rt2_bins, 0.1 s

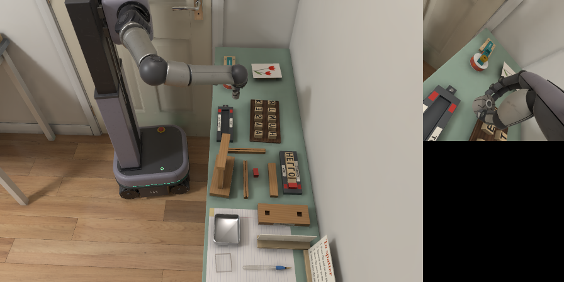R 439 -274 130, 0 0 -100, 31 95 0, 23, tips 13 20 104, 20 56 105, 6 56 105, -8 36 47. Base. Camera 234 -1249 1075, 7 61 -79, 99 -11 0

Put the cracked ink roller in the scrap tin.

0 131 105 130 128 128 125 229 128 128 128 128 128 128 128 128 128 128 128 128 128 128 128
